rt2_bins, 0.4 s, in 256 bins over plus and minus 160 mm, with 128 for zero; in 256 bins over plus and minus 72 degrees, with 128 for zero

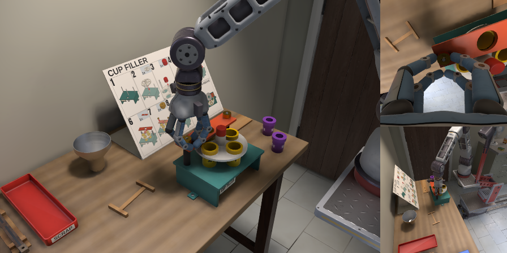R 706 332 161, 0 -1 -100, -30 -95 1, 24, tips 18 -20 146, 18 20 147, -18 8 142, -18 -8 142. Base. Camera 236 836 657, 57 -61 -55, -74 -68 -1

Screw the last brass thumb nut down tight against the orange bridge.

0 130 116 128 128 128 215 193 128 126 128 128 129 128 128 138 131 128 118 131 128 128 128
